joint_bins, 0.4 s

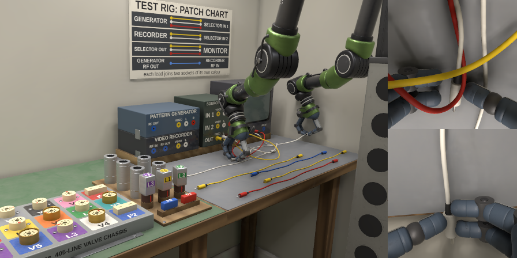R joints 22 5 73 -18 -110 -24, 391 -389 34, 6 -6 -100, 100 4 6, 4, tips 0 -14 126, 12 7 129, -12 9 129. L joints -23 12 58 6 -107 16, 411 80 2, 5 7 -100, -99 15 -4, 19, tips 0 18 129, 12 -17 131, -12 -18 130. Torso joints 758. Base. Camera -471 1099 413, 72 -66 -21, -67 -74 3

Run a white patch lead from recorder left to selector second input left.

128 128 128 128 128 128 0 128 128 128 128 128 128 128 128 128 128 120 146 129 123 130 64 128 128 128 128 128 128 128 128 128 128 128 128 128
